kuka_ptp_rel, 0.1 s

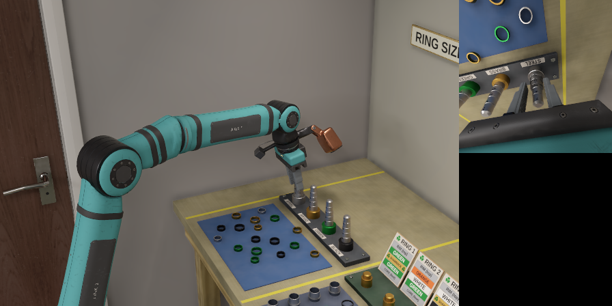R joints -21 14 85 -4 70 20, 798 267 78, 21 1 -98, -3 100 0, 32. Camera 71 -1310 999, 29 86 -43, 94 -33 -4

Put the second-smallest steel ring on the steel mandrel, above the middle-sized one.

PTP_REL {A1 -0.69, A2 -1.53, A3 2.47, A4 -0.53, A5 -1.01, A6 1.96}
